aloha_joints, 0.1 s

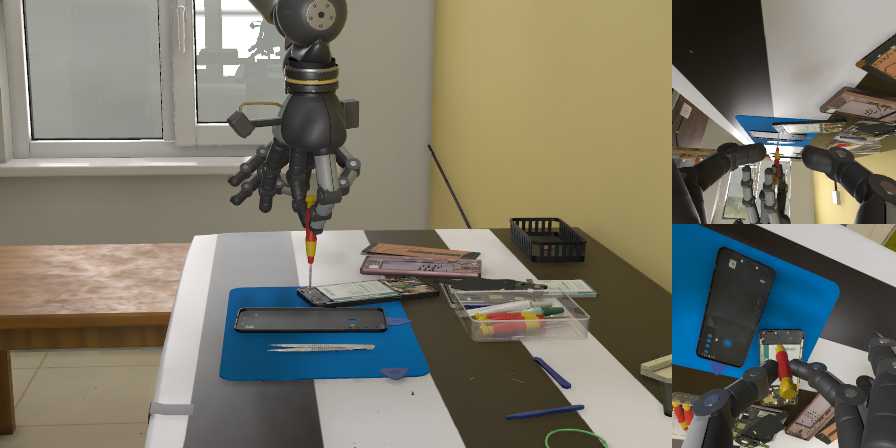R joints 87 4 -112 111 -65 -12 79, 344 59 806, 0 10 -100, -43 90 9, 6, tips 0 -12 144, 23 78 145, 0 11 146, -23 78 145. L joints 76 81 -119 112 -30 24 -63, 348 270 789, 0 -71 -71, 100 0 0, 29, tips 0 24 129, 23 -102 129, 0 -23 131, -23 -103 129. Torso joints 728. Base. Camera 321 -1054 1051, 4 97 -22, 100 -4 0
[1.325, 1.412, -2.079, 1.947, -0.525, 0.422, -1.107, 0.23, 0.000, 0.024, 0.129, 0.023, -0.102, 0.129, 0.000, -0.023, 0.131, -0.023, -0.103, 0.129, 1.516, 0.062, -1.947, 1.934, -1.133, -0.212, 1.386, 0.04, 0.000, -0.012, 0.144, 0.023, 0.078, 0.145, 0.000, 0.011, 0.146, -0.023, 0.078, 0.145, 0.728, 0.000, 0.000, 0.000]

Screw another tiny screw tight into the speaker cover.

[1.323, 1.411, -2.080, 1.945, -0.524, 0.422, -1.108, 0.23, 0.000, 0.024, 0.129, 0.023, -0.102, 0.130, 0.000, -0.023, 0.131, -0.023, -0.103, 0.129, 1.554, 0.046, -1.981, 1.900, -1.080, -0.115, 0.872, 0.00, 0.000, 0.006, 0.136, 0.023, 0.078, 0.145, 0.000, -0.018, 0.130, -0.023, 0.078, 0.145, 0.728, 0.000, 0.000, 0.000]
